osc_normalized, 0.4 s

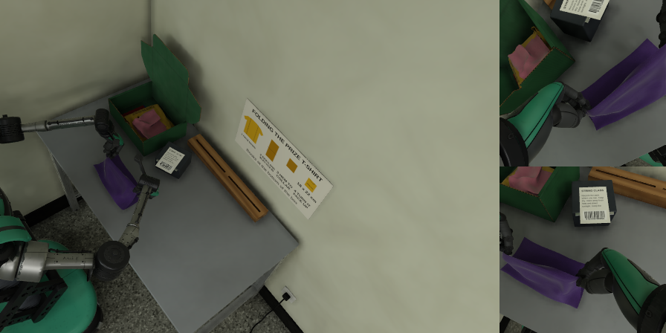R 525 -80 70, -45 43 -78, 87 3 -49, 0, tips 14 41 125, 21 50 126, 5 49 125, -13 47 122, -28 49 109. L 517 123 71, -50 4 -87, -86 6 50, 0, tips 14 -53 119, 27 -51 125, 3 -57 126, -12 -49 122, -27 -50 109. Base. Camera 131 -797 1534, 48 30 -82, 74 -65 19

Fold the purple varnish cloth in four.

[0.008, 0.002, -0.006, 0.000, 0.011, -0.007, 1.00, 0.000, 0.000, 0.000, 0.000, 0.000, 0.000, 0.000, 0.000, 0.000, 0.000, 0.000, 0.000, 0.000, 0.000, 0.000, 0.011, 0.000, -0.009, 0.001, 0.011, -0.002, 1.00, 0.000, 0.000, 0.000, 0.000, 0.000, 0.000, 0.000, 0.000, 0.000, 0.000, 0.000, 0.000, 0.000, 0.000, 0.000, 0.000, 0.000, 0.000]
